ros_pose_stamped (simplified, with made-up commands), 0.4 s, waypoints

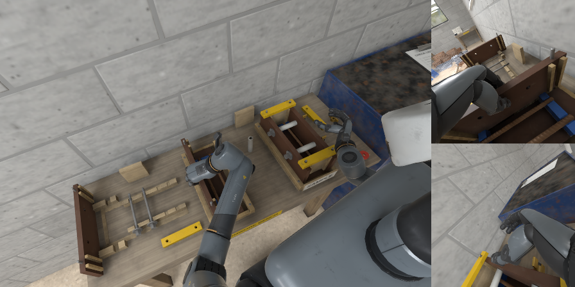R 423 -435 193, 98 3 -21, 3 -100 -1, 61, tips 17 8 124, 27 85 125, 6 86 124, -13 40 66. L 538 85 117, 27 -3 -96, -25 -97 -3, 11, tips 17 -32 124, 25 -60 125, 6 -59 125, -13 -57 121. Base. Camera 99 185 931, 52 -23 -82, -53 -84 -10
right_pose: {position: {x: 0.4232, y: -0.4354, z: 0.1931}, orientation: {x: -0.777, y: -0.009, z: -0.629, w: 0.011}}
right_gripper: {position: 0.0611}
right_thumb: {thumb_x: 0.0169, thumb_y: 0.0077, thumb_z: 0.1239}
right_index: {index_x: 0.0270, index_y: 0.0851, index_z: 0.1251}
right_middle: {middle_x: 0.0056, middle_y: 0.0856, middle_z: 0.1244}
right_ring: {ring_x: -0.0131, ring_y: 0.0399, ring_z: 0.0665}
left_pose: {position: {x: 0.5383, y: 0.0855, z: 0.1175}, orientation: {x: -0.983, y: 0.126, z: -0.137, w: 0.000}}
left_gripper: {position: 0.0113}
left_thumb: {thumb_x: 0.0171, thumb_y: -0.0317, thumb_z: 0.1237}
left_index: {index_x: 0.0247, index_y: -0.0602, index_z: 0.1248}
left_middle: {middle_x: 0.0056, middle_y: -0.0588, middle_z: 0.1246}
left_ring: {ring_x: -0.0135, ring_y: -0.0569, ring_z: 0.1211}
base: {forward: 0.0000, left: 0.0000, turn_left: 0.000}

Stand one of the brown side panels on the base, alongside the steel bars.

right_pose: {position: {x: 0.4232, y: -0.4354, z: 0.1935}, orientation: {x: -0.777, y: -0.009, z: -0.630, w: 0.011}}
right_thumb: {thumb_x: 0.0170, thumb_y: 0.0073, thumb_z: 0.1238}
right_index: {index_x: 0.0266, index_y: 0.0853, index_z: 0.1250}
right_ring: {ring_x: -0.0131, ring_y: 0.0399, ring_z: 0.0666}
left_pose: {position: {x: 0.5365, y: 0.0870, z: 0.1091}, orientation: {x: -0.983, y: 0.126, z: -0.136, w: 0.000}}
left_gripper: {position: 0.0000}
left_thumb: {thumb_x: 0.0217, thumb_y: -0.0727, thumb_z: 0.1027}
left_index: {index_x: 0.0227, index_y: -0.0365, index_z: 0.1138}
left_middle: {middle_x: 0.0056, middle_y: -0.0471, middle_z: 0.1186}
left_ring: {ring_x: -0.0125, ring_y: -0.0486, ring_z: 0.1176}
